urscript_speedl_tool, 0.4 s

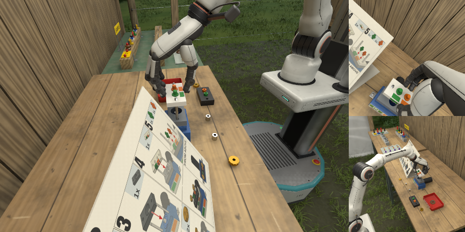R -16 269 466, 1 100 0, -99 1 -12, 51, tips 22 29 176, 30 101 178, 6 101 178, -18 99 173, -39 98 155. Camera 439, -3 63 78, 100 6 0

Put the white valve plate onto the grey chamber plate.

speedl(in_tool([0.004, 0.001, 0.007, 0.00, 0.00, 0.00]), a=5)
rq_move(187)
set_thumb([0.000, 0.000, 0.000])
set_index([0.000, 0.000, 0.000])
set_middle([0.000, 0.000, 0.000])
set_ring([0.000, 0.000, 0.000])
set_little([0.000, 0.000, 0.000])
